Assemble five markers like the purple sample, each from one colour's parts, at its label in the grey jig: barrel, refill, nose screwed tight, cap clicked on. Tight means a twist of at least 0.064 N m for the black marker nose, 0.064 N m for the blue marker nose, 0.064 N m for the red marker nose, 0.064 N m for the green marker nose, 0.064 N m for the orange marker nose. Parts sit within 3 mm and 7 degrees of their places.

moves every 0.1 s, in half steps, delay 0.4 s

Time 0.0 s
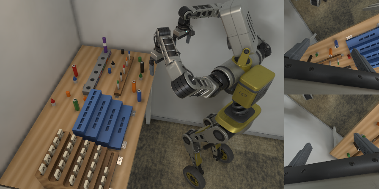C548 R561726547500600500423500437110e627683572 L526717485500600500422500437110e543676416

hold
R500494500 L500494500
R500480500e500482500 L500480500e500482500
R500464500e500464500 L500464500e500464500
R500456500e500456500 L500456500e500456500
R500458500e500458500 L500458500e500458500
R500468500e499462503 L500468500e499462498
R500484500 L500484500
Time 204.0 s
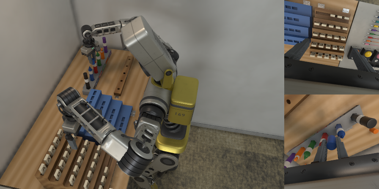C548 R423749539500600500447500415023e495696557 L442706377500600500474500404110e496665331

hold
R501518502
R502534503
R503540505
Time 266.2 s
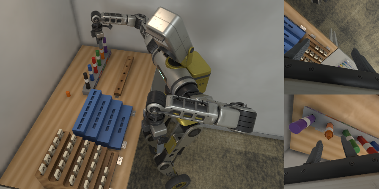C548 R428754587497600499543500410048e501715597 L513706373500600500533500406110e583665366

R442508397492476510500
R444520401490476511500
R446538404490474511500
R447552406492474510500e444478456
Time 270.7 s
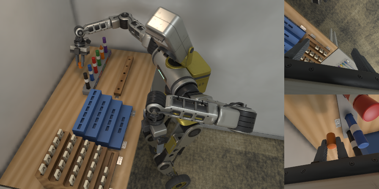C548 R404758544490593464597501475023e478705585 L513706373500600500533500406110e583665366

R557488601502490499500
R555504598501492497500
R547510584499494498500e530520508
R536512565500496500500e522520506
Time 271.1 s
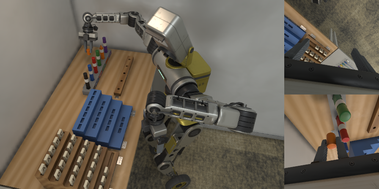C548 R416748565492592463598501481023e491708593 L513706373500600500533500406110e583665366

R519508536
hold
R500500500
hold
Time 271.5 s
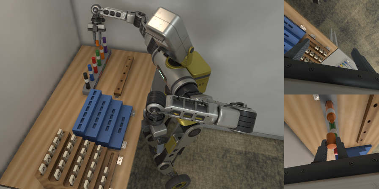C548 R428747585495593462599500487023e500712597 L513706373500600500533500406110e583665366

hold
hold
R499516498
R501534497
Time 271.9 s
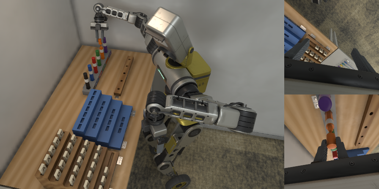C548 R430748590496593463599500488023e502714597 L512706373500600500533500406110e583665366

R502540499
R500538500
R500542500
R500542500
R501534502
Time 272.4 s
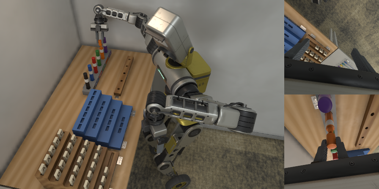C548 R430752589496593463599500488023e503714597 L513706373500600500533500406110e583665366

R502528503
R500504504
R500480504
R500476500
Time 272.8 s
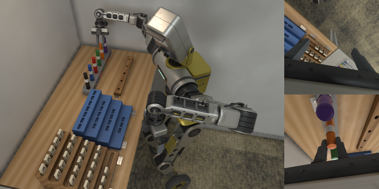C548 R430758589494592462599501488023e504714598 L513706372500600500533500406110e583665366

R502482499
hold
hold
R500512500
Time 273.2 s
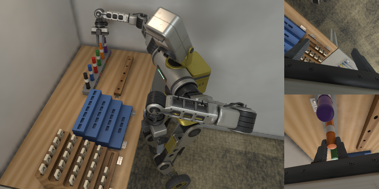C548 R430757590496592462599500488023e504714598 L512706373500600500533500406110e583665366

R500522500
R501520502
R501512502502500499521
hold
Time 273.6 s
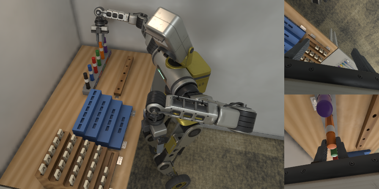C548 R431755589495592462599500488023e504714598 L512706373500600500533500406110e583665366

hold
hold
R499494498
R500472496
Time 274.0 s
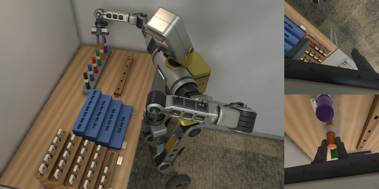C548 R431758589495593463599500488035e504714598 L513706373500600500533500406110e583665366

R501448490
R504442467
R507450440500500500536e503510498
R511452417
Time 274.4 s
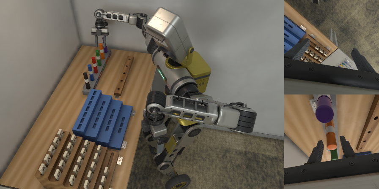C548 R431758589496593463599500488044e504714598 L513706373500600500533500406110e583665366

R513450404
R515450399
R515452403
R512460418
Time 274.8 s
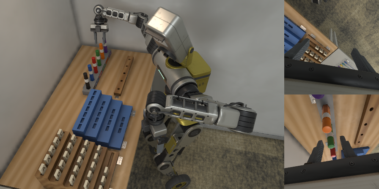C548 R432747582496593463599500488056e504714598 L513706373500600500533500406110e583665366

R509470437
R505482465
hold
hold
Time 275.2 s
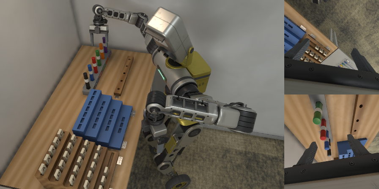C548 R434736561495593464599500488080e502713597 L513706373500600500533500406110e583665366

hold
hold
hold
hold
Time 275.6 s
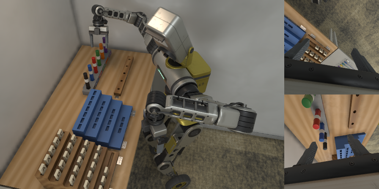C548 R436732553496593463599500488080e499711596 L513706373500600500533500406110e583665366

hold
hold
hold
hold
